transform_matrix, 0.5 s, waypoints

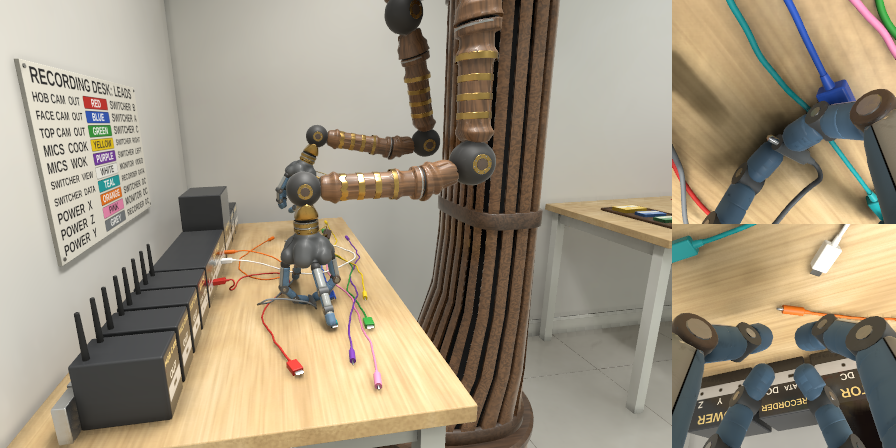R 500 -328 129, 43 0 -90, 78 50 37, 33, tips 0 -27 179, 26 0 179, 0 26 179, -26 0 179. L 471 255 3, -2 0 -100, -98 -21 2, 8, tips 0 13 161, 144 0 159, 0 -15 164, -146 0 157. Base. Camera 535 1171 436, -14 -96 -25, -99 15 -3
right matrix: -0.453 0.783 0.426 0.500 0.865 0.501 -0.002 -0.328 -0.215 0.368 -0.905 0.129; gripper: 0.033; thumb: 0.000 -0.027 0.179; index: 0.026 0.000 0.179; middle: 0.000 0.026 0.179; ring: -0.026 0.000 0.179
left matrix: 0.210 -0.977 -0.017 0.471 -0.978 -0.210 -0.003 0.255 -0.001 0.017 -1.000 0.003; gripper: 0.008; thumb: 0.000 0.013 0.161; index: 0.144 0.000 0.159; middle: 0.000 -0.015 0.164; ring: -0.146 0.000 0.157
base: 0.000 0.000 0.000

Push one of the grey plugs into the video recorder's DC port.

right matrix: -0.451 0.782 0.430 0.500 0.864 0.503 -0.009 -0.328 -0.223 0.368 -0.903 0.129; ring: -0.025 0.000 0.179
left matrix: 0.209 -0.978 0.001 0.469 -0.978 -0.209 -0.001 0.256 0.001 -0.001 -1.000 -0.002; gripper: 0.000; index: 0.129 0.000 0.170; middle: 0.000 -0.008 0.159; ring: -0.135 0.000 0.165
